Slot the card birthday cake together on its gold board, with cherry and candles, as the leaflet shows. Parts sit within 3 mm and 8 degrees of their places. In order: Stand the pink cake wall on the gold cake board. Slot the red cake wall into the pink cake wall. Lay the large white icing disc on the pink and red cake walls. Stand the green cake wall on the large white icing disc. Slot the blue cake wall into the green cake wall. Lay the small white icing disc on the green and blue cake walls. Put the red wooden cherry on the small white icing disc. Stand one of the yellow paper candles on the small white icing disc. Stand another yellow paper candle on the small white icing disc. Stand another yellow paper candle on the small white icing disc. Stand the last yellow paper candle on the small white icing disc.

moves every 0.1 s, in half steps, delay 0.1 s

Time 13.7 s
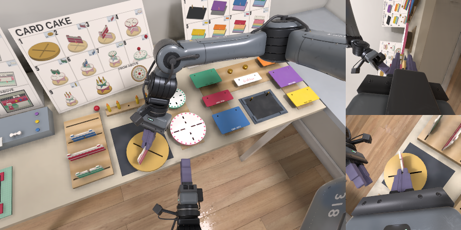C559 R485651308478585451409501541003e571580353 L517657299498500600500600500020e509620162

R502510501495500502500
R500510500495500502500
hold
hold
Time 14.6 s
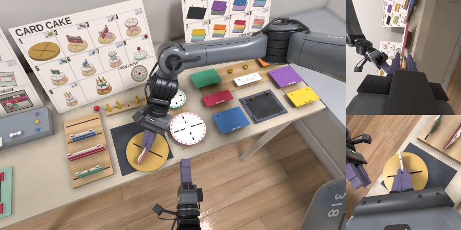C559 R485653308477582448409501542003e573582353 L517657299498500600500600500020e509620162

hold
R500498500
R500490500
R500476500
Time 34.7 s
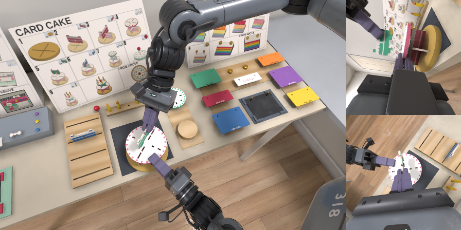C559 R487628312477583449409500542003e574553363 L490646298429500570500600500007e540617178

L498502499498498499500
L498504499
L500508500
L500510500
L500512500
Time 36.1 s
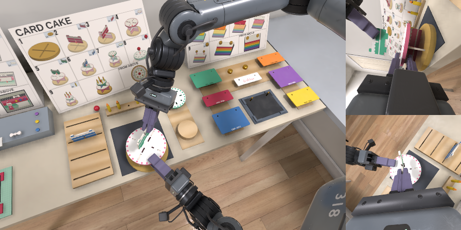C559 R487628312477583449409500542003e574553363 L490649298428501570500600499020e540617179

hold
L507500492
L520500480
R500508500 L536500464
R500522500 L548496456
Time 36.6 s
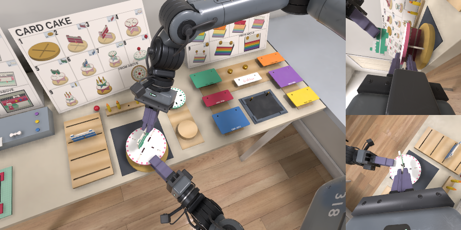C559 R487628312477583449409500542003e574553363 L491649297428501570500600499020e541617177

R500534500 L552490451
R500540500 L550478450
R502536501 L546464455
R499528502 L539452461
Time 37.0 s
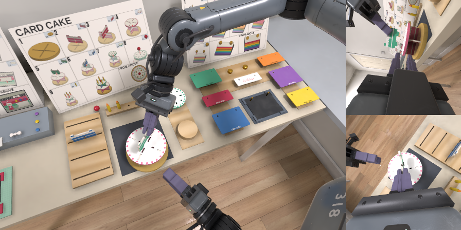C559 R487634312477583449409500541003e573556363 L503646285428501570500600499020e546612167

R499518502 L533446467
L530446470
L523456476
L516472485
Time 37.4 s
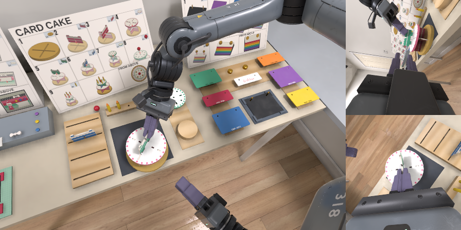C559 R487639312477583449409500542003e573558362 L510637278428501570500600499020e549607157

L507484492
hold
R500500500
hold
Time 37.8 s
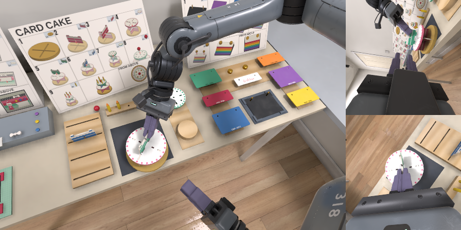C559 R487638312477583449409500542003e573557362 L513631275428501570500600499020e550605155

hold
R500502500
R500506500
R500508500
R500510500
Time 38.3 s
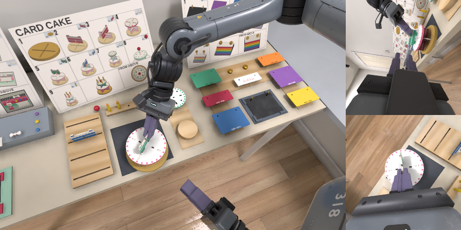C559 R487639312477583449409500542003e573558362 L513631275428501570500600499020e549605155

R500510500
R500512500
R500510500
hold
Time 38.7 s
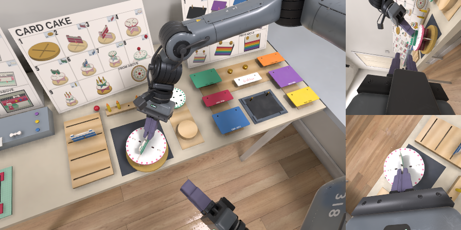C559 R487642312477583449409500541003e572559362 L513631275428501570500600499020e549605155

R500502500 L502500501
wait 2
R500502500500500500515
R500502500500500500513
hold
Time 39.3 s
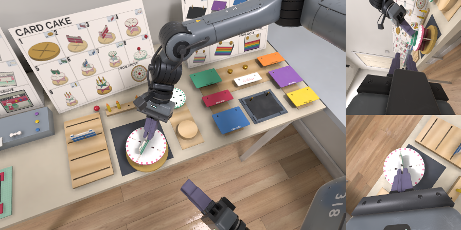C559 R487642312477583449409500541003e572559362 L513631275428501570500600499020e550605155

hold
hold
hold
R500494500
R500484500
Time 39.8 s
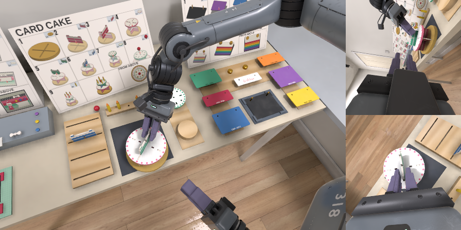C559 R487642312477583449409500541016e572559362 L513631275428501570500600499020e550605155

R500470500
R500458500
R484456503500504500514
R455462507500516500500
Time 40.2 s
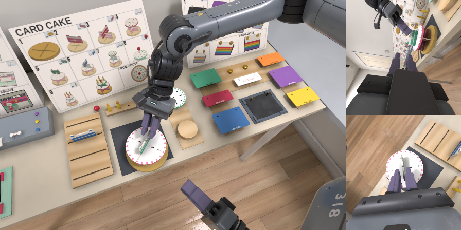C559 R487637312477583449409500541016e573556363 L513631275428501570500600499020e550605155

R432476507501524498500
R420494510501530498500
R421508512500534500500
R428516512502534501500 L500500500
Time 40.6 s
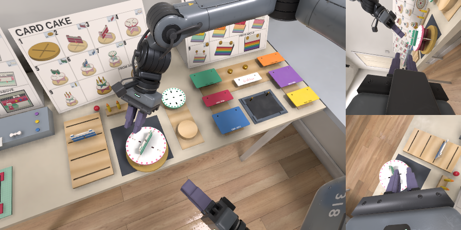C559 R474631314469583454417501556027e566556361 L513631275428501570500600499020e550605155

R430518511502534501500
R430520511500536500500
R432524512500536500500
R430526511502534501500
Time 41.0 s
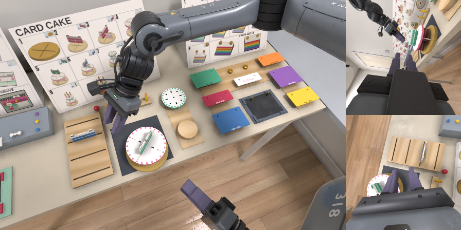C559 R458634317459583463435501576030e557560357 L513631275428501570500600499020e550605155

R429528513502534501500
R427530514502532501500
R436532511502526501500
R455528507502518501500
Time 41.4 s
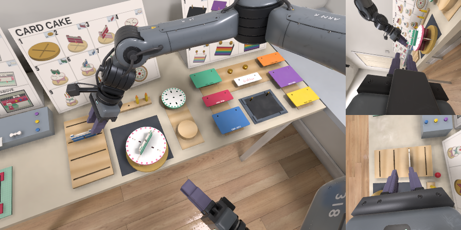C559 R442641319451584475456501590030e547565350 L513631275428501570500600499020e550605155

R475520504502510501500
R490510503
R500502500500500500500
R502500501
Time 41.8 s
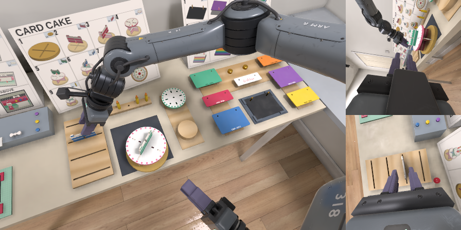C559 R435645320449584481464500593030e542567346 L513631275428501570500600499020e550605155

hold
R500508500500500500484
R500526500
R500538500
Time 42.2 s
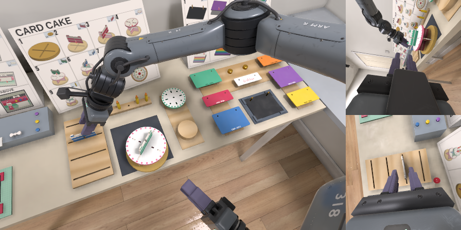C559 R435645320449584480464500593030e542567346 L513631275428501570500600499020e550605155

R500536500
R500528500
R500522500
R500516500
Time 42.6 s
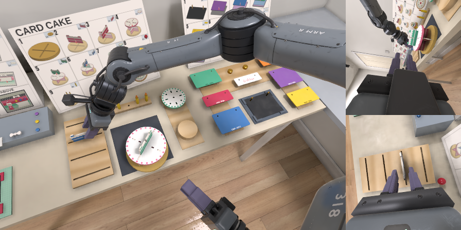C559 R435653320449584480464500593030e541571343 L513631275428501570500600499020e550605155

R500508500
R500502500
hold
R500500500500500500486
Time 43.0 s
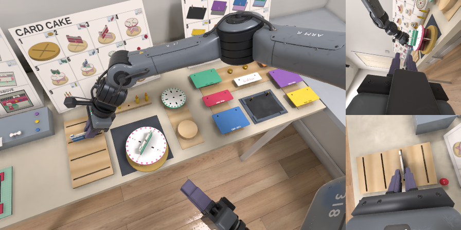C559 R435655320449584480464500593014e541572343 L513631275428501570500600499020e550605155

hold
hold
hold
R500494500
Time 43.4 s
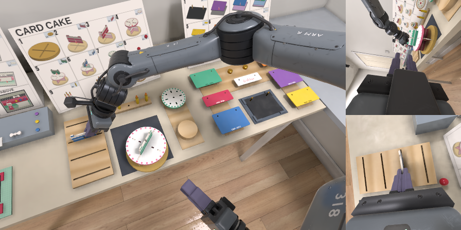C559 R435655320449584480464500593003e541572343 L513631275428501570500600499020e550605155

R500482500
R510468497500502500500
R526458492500508500500
R547452487500518500500
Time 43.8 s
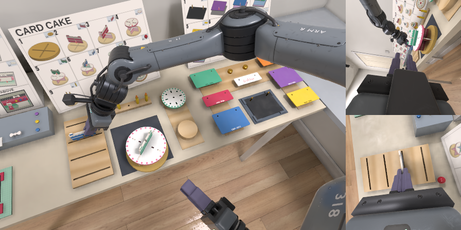C559 R437650320449584481465500594003e542570344 L513631275428501570500600499020e550605155

R566448483500526500500
R575448480498532499500
R573452480499534497500
R570458483501534498500
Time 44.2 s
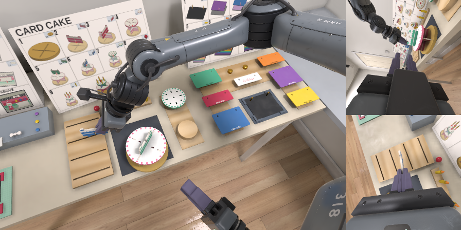C559 R451639316446584492486500599003e555568353 L513631275428501570500600499020e549605155

R569460484500536500500
R572464483500536500500
R575468480501536498500e504486508
R578470479501534498500e490482503
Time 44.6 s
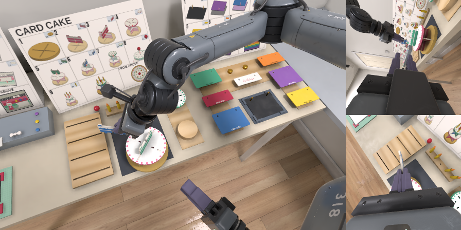C559 R468630312446584507513500599003e562567356 L513631275428501570500600499020e549605155

R585476477501534498500e473462503
R580490478499530497500e463448502
R563510484501524498500e461460497
R541524491501516498500e469476491
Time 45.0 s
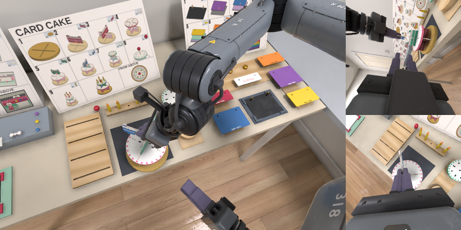C559 R485626308448584519535501593003e559560358 L513631275428501570500600499020e550605155

R520522497501508498500e481486493
R506514500e491490497
R500508500
hold
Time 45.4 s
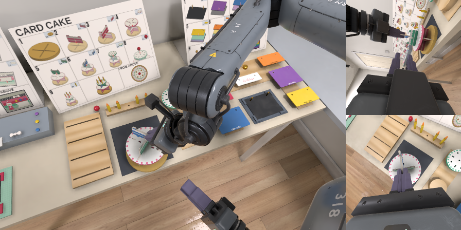C559 R489630307450584522541500591003e554556357 L513631275428501570500600499020e550605155

hold
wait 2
R501502498
R503506499500502500500e494496498
R503510499e492492497
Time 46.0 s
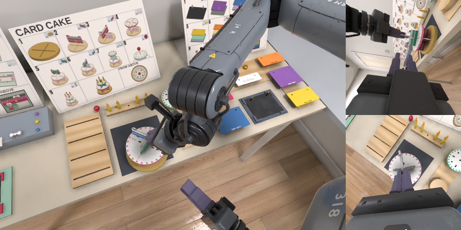C559 R489630307450584522541500591003e554556357 L513631275428501570500600499020e550605155

R501510498e494492500
R500512500e498496499
R500512500e500498500
R502512501
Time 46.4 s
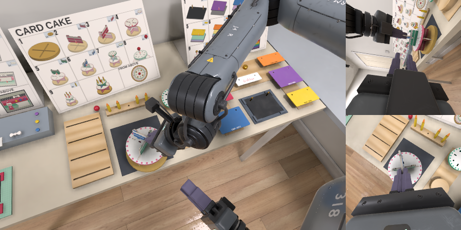C559 R489633306450584523541500591003e553555356 L513631275428501570500600499020e550605155

R500510500
R500510500
R500512500
R500512500
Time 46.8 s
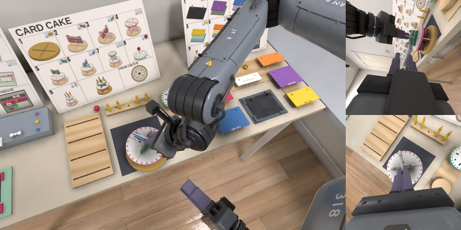C559 R489635306450584523541500591003e553556356 L513631275428501570500600499020e550605155

R500510500
R500510500
R500512500
R500512500
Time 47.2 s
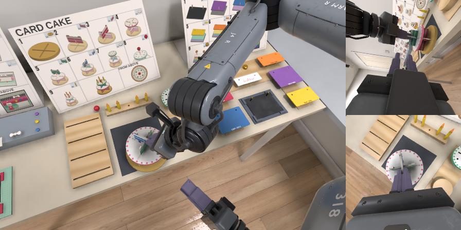C559 R489638306451584523541500591003e554557356 L513631275428501570500600499020e550605155

R500510500
R500510500
R500510500
R500510500e509514499
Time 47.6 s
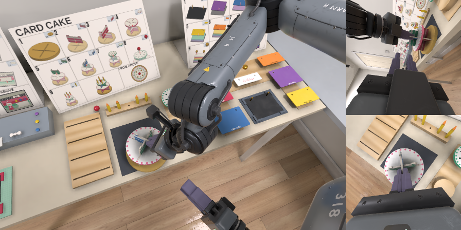C559 R489640306451584523541500591003e555559356 L513631275428501570500600499020e550605155

R500510500e511518500
R502508501
hold
hold
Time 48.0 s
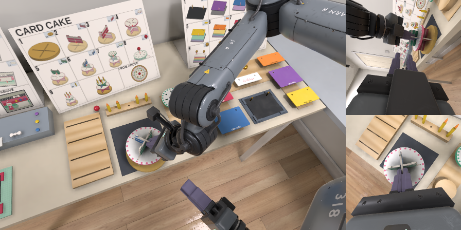C559 R489642306450584523541500591003e557562356 L513631275428501570500600499020e550605155

R500502500501500498514
R500502500501500498513
hold
hold
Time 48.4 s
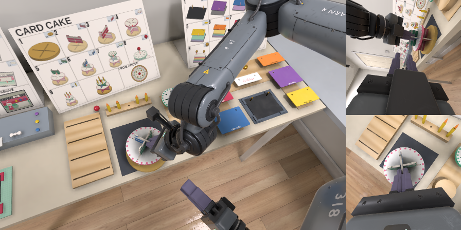C559 R489642306451584523541500591011e556562356 L513631275428501570500600499020e550605155

hold
hold
R500494500
R500484500
R500472500
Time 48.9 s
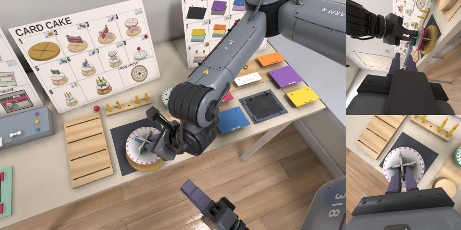C559 R489641306451584523541500591016e556562356 L513631275428501570500600499020e550605155

R500460500e486472503
R505456515500502500540e490444509
R517460547500510500540e516432521
R532476575500518500540e553452530
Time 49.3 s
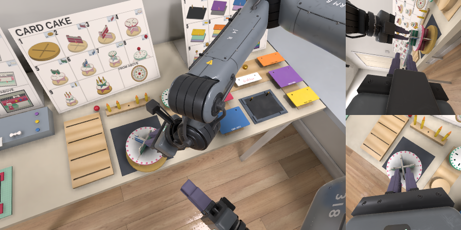C559 R490634308451584523542500591016e554554357 L513631275428501570500600499020e550605155

R542500591500524500540e580482533
R545520599500528500540e591500526
R545530601500530500540e594514521
R545536601500530500540e591520512
